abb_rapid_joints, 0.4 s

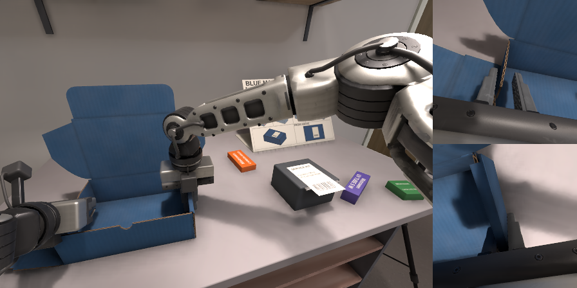R joints 116 5 -120 81 -58 69 -121, 461 6 22, 1 0 -100, 9 -100 0, 10. L joints 112 67 -123 139 -155 69 -85, 463 245 52, 85 6 -53, 7 -100 0, 25. Torso joints 283. Base. Camera 128 -13 348, 89 -12 -44, -14 -99 0
T_ROB_R: MoveAbsJ [116.2,4.9,-120.3,81.2,-58.3,69.3,-121.5], vmax, fine, tool0;
T_ROB_R: g_MoveTo 9.5;
T_ROB_L: MoveAbsJ [111.8,66.9,-123.2,139.3,-155.4,69.0,-85.0], vmax, fine, tool0;
T_ROB_L: g_MoveTo 25.1;
Set_torso [283.2];
Set_base [0.0,0.0,0.0];

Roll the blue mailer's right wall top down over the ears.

T_ROB_R: MoveAbsJ [115.0,4.4,-120.9,80.6,-58.5,68.8,-121.7], vmax, fine, tool0;
T_ROB_R: g_MoveTo 5.9;
T_ROB_L: MoveAbsJ [111.2,66.6,-123.6,138.4,-155.0,68.8,-84.9], vmax, fine, tool0;
T_ROB_L: g_MoveTo 70.0;
Set_torso [281.9];
